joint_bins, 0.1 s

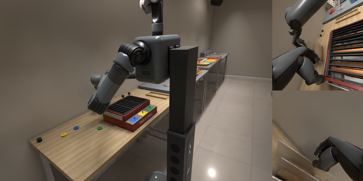R joints 40 16 -36 63 18 -50 28, 726 -96 173, 7 1 -100, 98 21 7, 17, tips 17 30 123, 25 64 125, 6 63 124, -13 40 66. L joints 19 35 -41 113 38 -63 1, 511 53 197, 1 0 -100, -62 78 0, 52, tips 17 -12 124, 27 -81 125, 6 -81 124, -13 -40 66. Torso joints 875. Base. Camera -381 810 656, 57 -75 -33, -81 -58 -6

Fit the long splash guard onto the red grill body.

131 125 126 117 130 136 126 43 128 128 128 128 128 128 128 128 128 128 128 128 125 134 136 127 133 131 126 139 128 128 128 128 128 128 128 128 128 128 128 128 128 128 128 128
